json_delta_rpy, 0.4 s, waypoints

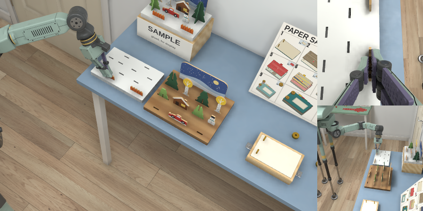R 717 -129 31, -4 -47 -88, -100 8 0, 3. Base. Camera -33 -696 1201, 51 23 -83, 48 -88 5

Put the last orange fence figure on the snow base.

{"arm": {"position": {"x": 0.0, "y": 0.0, "z": -1.0}, "rotation": {"roll": 0.0, "pitch": 0.4, "yaw": 0.5}, "grip": 0.13}, "base": {"forward": -0.1, "left": 0.0, "turn_left": 0.0}}
